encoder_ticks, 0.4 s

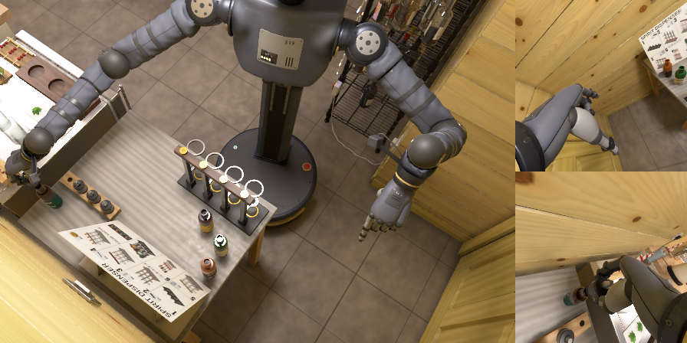R joints 44 50 -28 50 23 -66 59, 589 -657 220, 1 -1 -100, 41 -91 1, 26, tips 11 27 124, 27 65 125, 9 69 125, -10 43 56, -21 38 54. L joints 54 58 -19 109 70 -97 16, 520 340 502, 0 0 -100, -97 26 0, 72, tips 15 12 123, 15 -106 124, 6 -44 74, -10 -40 66, -21 -39 60. Torso joints 859. Base. Camera 920 121 1463, -41 -8 -91, -27 96 4
2545,2616,1731,2622,2310,1299,2714,26,11,27,124,27,65,125,9,69,125,-10,43,56,-21,38,54,2662,2712,1835,3289,2845,944,2227,72,15,12,123,15,-106,124,6,-44,74,-10,-40,66,-21,-39,60,859,0,0,2048

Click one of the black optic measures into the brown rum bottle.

2547,2608,1729,2608,2306,1309,2715,11,21,73,100,21,41,115,5,42,111,-10,44,56,-20,38,54,2663,2711,1834,3289,2845,944,2227,72,15,12,123,15,-107,124,6,-44,75,-10,-40,66,-21,-38,60,859,0,0,2048
